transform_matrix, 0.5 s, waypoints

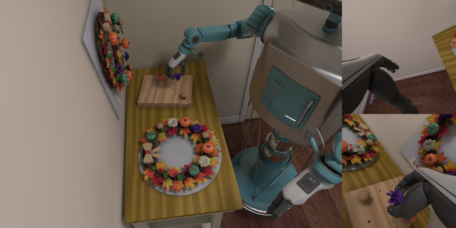R 271 -519 162, -1 0 -100, 98 -20 -1, 38, tips 15 20 124, 21 72 125, 5 73 125. L 421 250 357, 0 0 -100, -100 0 0, 96, tips 15 12 123, 21 -106 124, 4 -106 125. Base. Camera 743 291 1046, -27 -55 -79, -83 55 -10
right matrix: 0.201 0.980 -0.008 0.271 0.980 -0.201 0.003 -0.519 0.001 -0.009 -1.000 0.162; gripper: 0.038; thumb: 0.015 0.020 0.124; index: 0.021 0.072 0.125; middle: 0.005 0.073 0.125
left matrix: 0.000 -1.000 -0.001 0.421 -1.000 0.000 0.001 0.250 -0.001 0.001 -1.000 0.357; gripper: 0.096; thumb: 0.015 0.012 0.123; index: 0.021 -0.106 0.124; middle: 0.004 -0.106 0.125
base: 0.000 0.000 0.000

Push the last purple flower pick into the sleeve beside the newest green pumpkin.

right matrix: 0.018 1.000 -0.002 0.362 1.000 -0.018 0.005 -0.426 0.005 -0.002 -1.000 0.162; gripper: 0.022; thumb: 0.016 0.023 0.124; index: 0.020 0.067 0.124; middle: 0.005 0.072 0.125
left matrix: 0.000 -1.000 -0.001 0.421 -1.000 0.000 0.000 0.250 0.000 0.001 -1.000 0.357
